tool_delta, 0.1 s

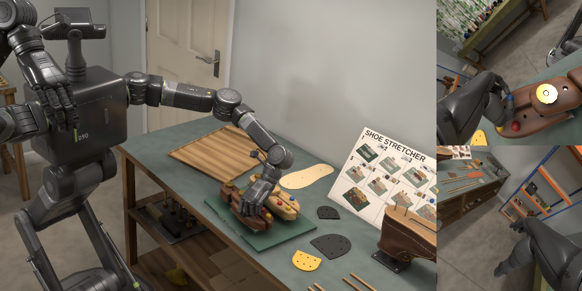R -319 444 930, 0 100 0, 74 0 -68, 96, tips 15 -12 123, 21 106 124, 4 106 125, -13 107 122, -28 104 102. L 157 948 1284, 0 100 -1, 75 0 66, 5, tips 18 -32 106, 19 -60 108, 7 -45 63, -10 -43 56, -22 -42 51. Base. Camera 1022, 3 47 88, 100 -6 0

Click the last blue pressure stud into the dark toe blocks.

R500501500500500500500 L502500518499501500495t502481489i503519489m500500500r500500499l501501501 B500500500
